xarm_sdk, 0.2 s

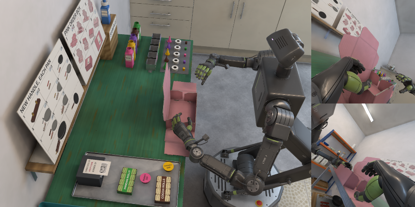R 367 -234 875, 33 81 -49, 19 45 87, 63, tips 15 8 124, 21 86 125, 4 86 125, -12 86 122, -28 89 109. L 455 92 886, -7 -98 -19, -87 15 -48, 34, tips 25 -28 123, 21 -77 125, 4 -77 125, -12 -79 121, -28 -80 109. Base. Camera 495 1230 2160, 7 -69 -72, -99 -12 2
right.set_servo_cartesian([367.5, -233.7, 874.6, 119.1, -0.1, 157.5])
right.set_gripper_position(561)
right.move_thumb(15.3, 7.7, 124.3)
right.move_index(21.5, 86.2, 125.3)
right.move_middle(3.9, 85.9, 125.1)
right.move_ring(-12.2, 86.5, 121.8)
right.move_little(-27.8, 89.0, 108.9)
left.set_servo_cartesian([455.1, 91.6, 885.5, -111.9, -59.0, -164.9])
left.set_gripper_position(299)
left.move_thumb(25.3, -28.4, 123.0)
left.move_index(20.8, -77.2, 125.2)
left.move_middle(4.1, -77.0, 125.5)
left.move_ring(-11.6, -78.8, 121.3)
left.move_little(-27.6, -80.0, 109.3)
base.move(0.0, 0.0, 0.0)

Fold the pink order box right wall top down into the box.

right.set_servo_cartesian([359.5, -240.4, 849.8, 113.9, 0.1, 150.3])
right.move_thumb(15.4, 7.8, 124.3)
right.move_index(21.4, 86.7, 125.2)
right.move_middle(3.9, 86.1, 125.1)
right.move_ring(-13.0, 86.0, 121.6)
right.move_little(-27.8, 88.9, 109.0)
left.set_servo_cartesian([453.9, 90.5, 876.1, -111.7, -58.9, -164.8])
left.set_gripper_position(400)
left.move_thumb(14.9, -17.0, 124.1)
left.move_index(20.7, -76.6, 125.2)
left.move_middle(4.2, -77.0, 125.5)
left.move_ring(-12.8, -78.2, 121.3)
left.move_little(-27.7, -80.2, 109.3)
base.move(-0.2, 0.1, 0.0)
